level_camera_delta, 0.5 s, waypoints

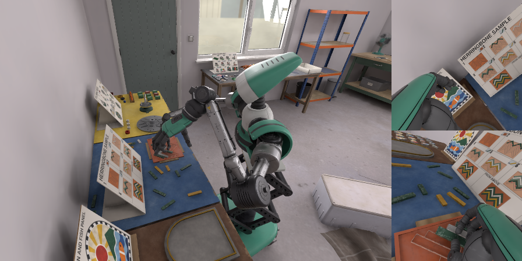R -160 812 989, 25 94 -25, -42 -13 -90, 3, tips 17 33 107, 18 58 108, 6 44 63, -10 42 56, -22 42 51. L -67 434 562, 0 100 0, 98 0 20, 96, tips 15 12 123, 21 -106 124, 4 -106 125, -13 -107 122, -28 -104 102. Base. Camera 837, 2 55 84, 100 -3 0

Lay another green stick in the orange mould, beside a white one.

R500508489499501500497t500505498i501494497m500500500r500500500l501499501 L500500500499500499500 B500500499
